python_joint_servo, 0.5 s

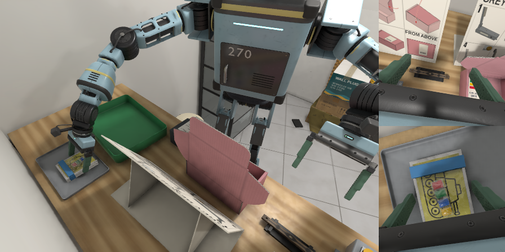R joints 92 45 -111 51 86 -40 35, 631 -508 30, 39 -15 -91, -35 -94 1, 106. L joints 74 56 -52 111 59 -65 27, 571 262 270, 65 -27 -71, -38 -92 0, 110. Torso joints 487. Base. Camera 971 96 704, -69 -29 -67, -39 92 0
right.servo_j([1.608, 0.783, -1.938, 0.884, 1.506, -0.694, 0.617])
right.gripper.move(0.106)
left.servo_j([1.284, 0.985, -0.906, 1.940, 1.028, -1.140, 0.463])
left.gripper.move(0.110)
torso.move(0.487)
base.move(0.000, 0.000, 0.000)

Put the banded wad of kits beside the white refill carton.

right.servo_j([1.606, 0.781, -1.937, 0.880, 1.507, -0.692, 0.615])
right.gripper.move(0.081)
